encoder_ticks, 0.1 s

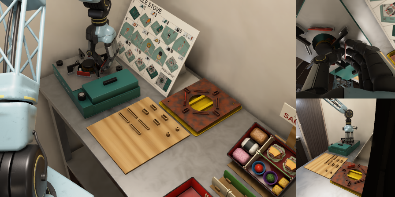R joints -37 52 -16 81 13 54 87, 744 341 106, -6 -7 -100, 36 -93 4, 0, tips 0 -13 176, 30 9 178, 0 9 178, -30 9 178. Torso joints 588. Camera -116 -457 969, 61 41 -68, 56 -83 1
1626,2642,1866,2968,2200,2660,3037,0,0,-13,176,30,9,178,0,9,178,-30,9,178,588

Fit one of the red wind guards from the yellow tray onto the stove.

1619,2623,1864,3013,2202,2592,3035,0,0,-4,172,30,6,176,0,6,176,-30,6,176,587
